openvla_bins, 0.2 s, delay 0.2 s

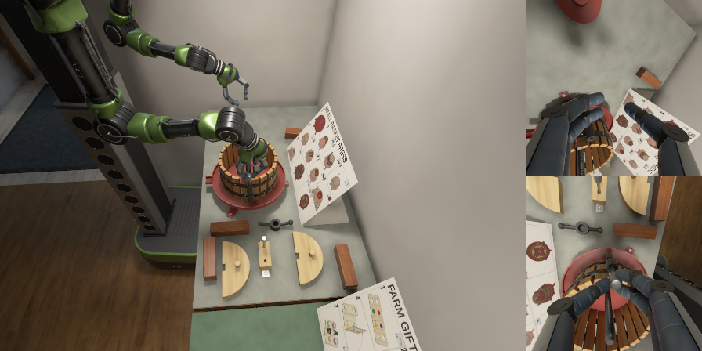R -44 -2 924, -11 64 76, -96 12 -25, 4, tips 0 -12 144, 12 10 146, -12 9 146. L -98 -329 1180, 41 64 65, 87 -48 -7, 28, tips 0 23 145, 12 -22 146, -12 -22 146. Base. Camera 950, 1 -63 -78

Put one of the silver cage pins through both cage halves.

128 132 134 128 128 128 0 128 128 128 128 128 128 128 128 128 128 128 128 128 128 128 56 128 128 128 128 128 128 128 128 128 128 128 128
